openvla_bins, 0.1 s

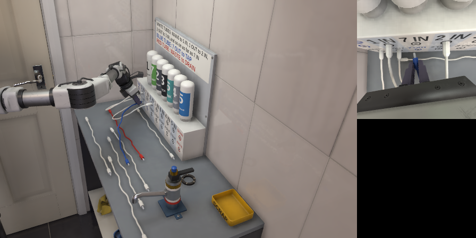R -209 -89 1582, 33 62 71, 60 45 -67, 12. Base. Camera 856, 5 -85 -52

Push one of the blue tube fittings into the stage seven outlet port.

129 135 132 128 135 133 1 128 128 128
